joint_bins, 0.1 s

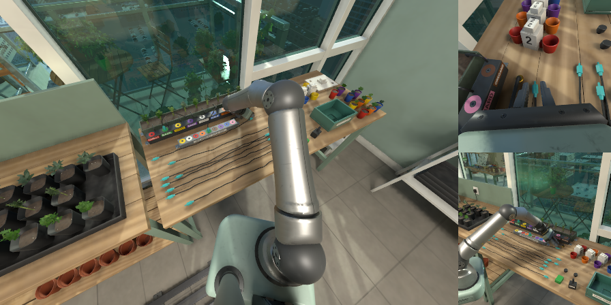R joints -14 53 20 82 -79 55 -63, 706 177 47, 56 -44 -70, -62 -79 0, 23. Torso joints 470. Base. Head 11 56. Camera 2 164 669, 55 11 -83, 20 -98 0

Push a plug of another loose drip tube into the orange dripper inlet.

127 130 128 127 129 129 129 54 128 128 128 128 128 128
